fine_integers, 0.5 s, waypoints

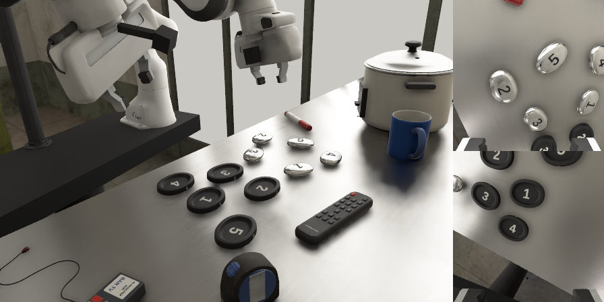R 607 -251 237, 12 31 -94, 17 -94 -29, 64. L 640 159 160, 24 -4 -97, 91 -35 24, 62. Camera 1041 -657 387, -50 76 -42, 84 53 -4
60652,-25115,23740,-28176,-2186,-2032,6400,63962,15877,16025,24346,16799,2599,6200

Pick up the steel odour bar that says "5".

61919,-20513,21882,-27753,1172,591,6400,68116,14872,10708,28722,10253,5432,6200
